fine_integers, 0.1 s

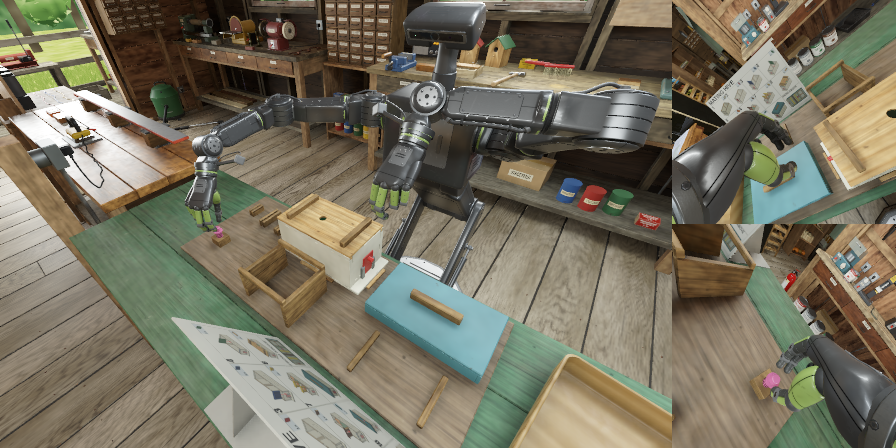R 620 -390 87, 1 0 -100, 87 49 1, 29, tips 15 25 125, 24 69 126, 6 68 126, -10 41 66, -22 39 59. L 449 93 251, 0 0 -100, -100 0 0, 25, tips 15 -27 124, 24 -67 126, 6 -67 125, -10 -40 66, -21 -39 60. Base. Camera 917 359 646, -58 -51 -63, -64 77 -4
61956,-39010,8686,15866,27055,65,2858,1508,2500,12465,2392,6865,12560,632,6850,12570,-967,4064,6556,-2161,3931,5922,44857,9317,25096,-22138,22227,34,2506,1499,-2681,12448,2393,-6690,12552,630,-6683,12518,-969,-3995,6596,-2134,-3928,5968,0,0,0

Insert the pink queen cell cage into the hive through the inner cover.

61878,-39030,7391,15837,27019,110,2846,1519,2490,12464,2324,6845,12557,629,6810,12565,-1043,4070,6490,-2122,3929,5840,44851,9270,25096,-22149,22220,40,2521,1471,-2631,12445,2373,-6711,12550,632,-6675,12521,-970,-3999,6611,-2101,-3934,5916,7,9,2
